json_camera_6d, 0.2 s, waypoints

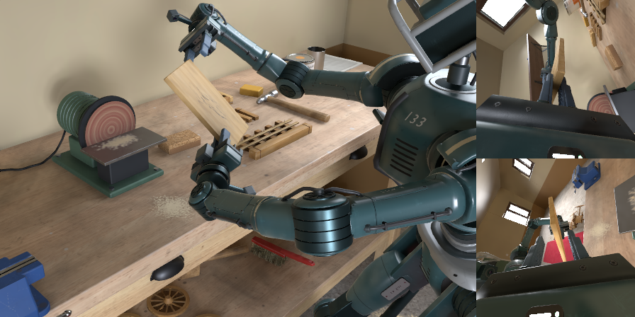R -103 -245 1312, -5 67 -74, -70 51 51, 46. L -36 -48 1204, 10 -63 77, -70 51 50, 12. Camera 711, 3 -88 -47
{"right": {"position": [-0.103, -0.245, 1.312], "rotation": [-0.715, -0.540, -0.444, -0.697, 0.507, 0.507], "gripper": 0.046}, "left": {"position": [-0.036, -0.048, 1.204], "rotation": [0.707, 0.591, 0.390, -0.701, 0.507, 0.503], "gripper": 0.012}}

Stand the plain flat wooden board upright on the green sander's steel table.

{"right": {"position": [-0.105, -0.226, 1.289], "rotation": [-0.717, -0.532, -0.451, -0.696, 0.509, 0.507], "gripper": 0.040}, "left": {"position": [-0.036, -0.048, 1.204], "rotation": [0.705, 0.589, 0.394, -0.702, 0.502, 0.505], "gripper": 0.000}}
